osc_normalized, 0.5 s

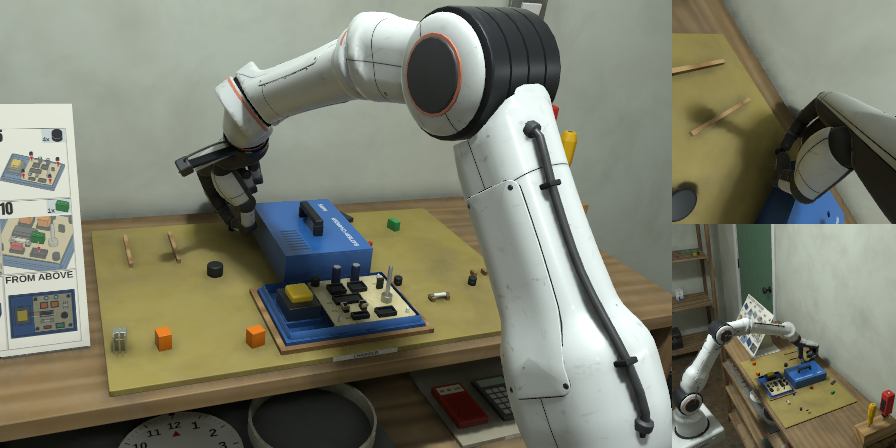R 804 -37 844, 2 -30 -95, 100 6 0, 0, tips 25 53 154, 26 80 156, 9 62 90, -14 59 81, -31 59 73. Base. Camera -108 389 1310, 75 -52 -41, -53 -84 9

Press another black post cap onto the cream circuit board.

[-0.203, -0.094, 0.430, -0.009, -0.003, -0.444, 1.00, 0.000, 0.000, 0.000, 0.000, 0.000, 0.000, 0.000, 0.015, -0.009, -0.003, 0.007, -0.003, 0.000, 0.000, 0.000, 0.000, 0.000, 0.000]
